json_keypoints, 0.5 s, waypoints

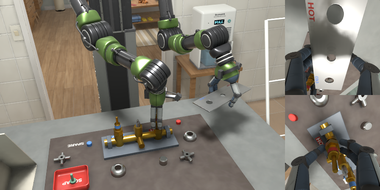R 575 73 96, 5 -2 -100, 94 -35 6, 32, tips 0 -25 145, 12 24 146, -12 24 146. L 576 329 153, -1 0 -100, 92 40 -1, 56, tips 0 38 145, 12 -35 146, -12 -35 146. Base. Camera 1346 -131 693, -84 17 -51, 22 98 -4
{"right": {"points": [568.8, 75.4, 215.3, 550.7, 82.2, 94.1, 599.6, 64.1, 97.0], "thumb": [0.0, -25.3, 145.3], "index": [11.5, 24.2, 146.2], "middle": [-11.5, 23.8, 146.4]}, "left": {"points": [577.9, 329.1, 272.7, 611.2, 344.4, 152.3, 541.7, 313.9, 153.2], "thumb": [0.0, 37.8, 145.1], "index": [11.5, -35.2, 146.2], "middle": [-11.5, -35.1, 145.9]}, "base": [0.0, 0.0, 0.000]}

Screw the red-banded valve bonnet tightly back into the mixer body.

{"right": {"points": [572.9, 79.5, 215.1, 570.2, 88.0, 94.4, 580.1, 57.7, 96.3], "thumb": [0.0, -16.3, 142.4], "index": [11.5, 15.1, 144.8], "middle": [-11.5, 15.1, 144.7]}, "left": {"points": [577.9, 328.6, 273.2, 604.6, 340.9, 152.9, 548.3, 316.2, 153.6], "thumb": [0.0, 30.2, 144.0], "index": [11.5, -30.6, 145.4], "middle": [-11.5, -31.0, 145.6]}, "base": [0.6, -0.9, 0.000]}
